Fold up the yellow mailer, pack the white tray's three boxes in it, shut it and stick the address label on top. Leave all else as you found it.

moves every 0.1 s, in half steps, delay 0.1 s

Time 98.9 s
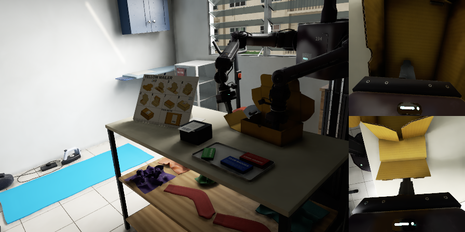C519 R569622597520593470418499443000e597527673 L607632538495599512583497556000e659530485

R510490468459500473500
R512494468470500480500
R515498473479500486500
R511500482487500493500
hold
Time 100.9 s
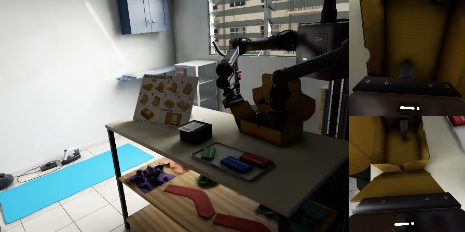C519 R581620577535578448417500444000e597536672 L607632538496599511583497556000e659530485

R525468459511500507500
R512458468507500506500
R512464470512500509500
R520478462519500513500
R524498463527500517500e494464426
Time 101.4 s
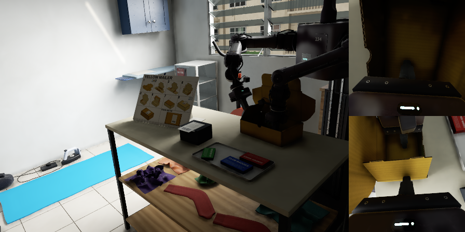C519 R585611568527587459417499444000e595530665 L607632538496599511583497556000e659530485

R523508465530498520500e496464417
R519524472531498522500
R516536479530500520500
R516544479525500517500
R515550483517500513500
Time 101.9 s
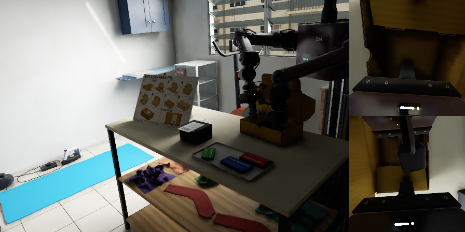C519 R591616560510598484418499443000e595522643 L607632538495599512583497556000e659530485

R517552492511500507500 L502522500
R520554503507500504500 L502524500
R516548508507500504500 L502526500
R505538512507502506500 L502528500
R491522518511502507500
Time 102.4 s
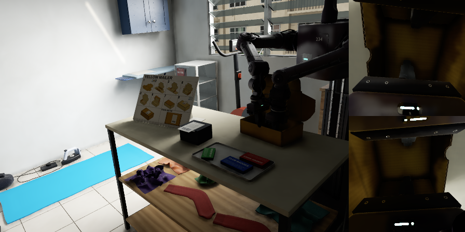C519 R596628559503600494418499443000e597528631 L607632538495599512583497556000e659530485

R483508527514500510500
R479500528514500510500
R481500528513500507500
R478502531
R474504537
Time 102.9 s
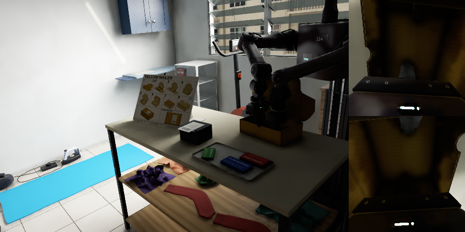C519 R593629564497600504418499443000e598527627 L607632538495599512583497556000e659530485

R471506542e496488517 L507530498
R471506542e496492516
R477506533
hold
hold
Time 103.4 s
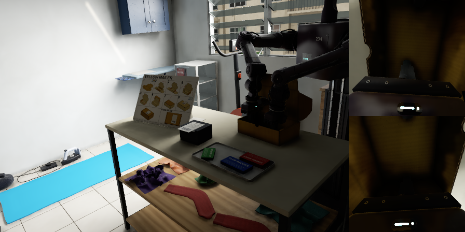C519 R588630570497600504418499443000e597526632 L606632539494599513583498556000e659530485

hold
R490500514
R487500517
R487500519
hold
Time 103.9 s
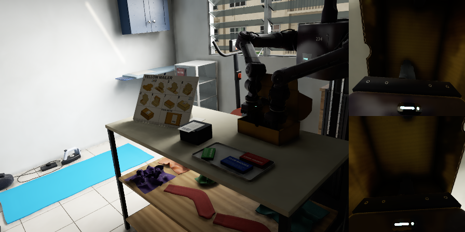C519 R588630570497600503418499443000e597526633 L606632539493599514583498556000e659530485

hold
R490504516507500496500
R492510516510498486500
R498512518511498482500
R501512521512498485500
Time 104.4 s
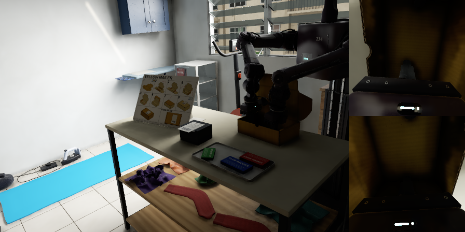C519 R589630570506600507420509441000e597527630 L606632539493599514583498556000e659530485

R503512521515500483500
R505514522517502484500
R503518521515502483500
R500520516515500483500
R497520514512500486500
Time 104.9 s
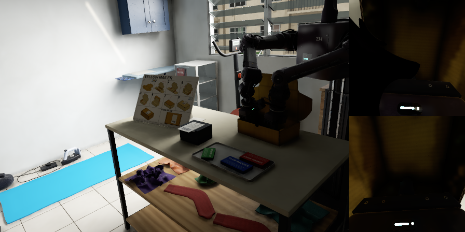C519 R591632572519597517422526443000e600530622 L606632539493599514583498556000e659530485

R495522511509500488500
R496526509510500486500
R498526510510500484500e523520456
R499528510
hold
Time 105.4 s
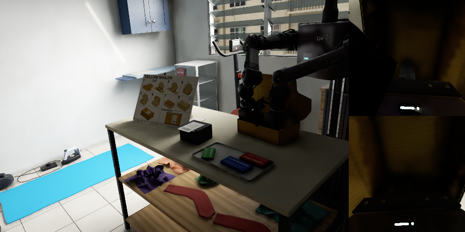C519 R590632571520596519422528444000e602531617 L605632539492599513583499556000e659531485

hold
hold
R505526514511498482500
hold
hold
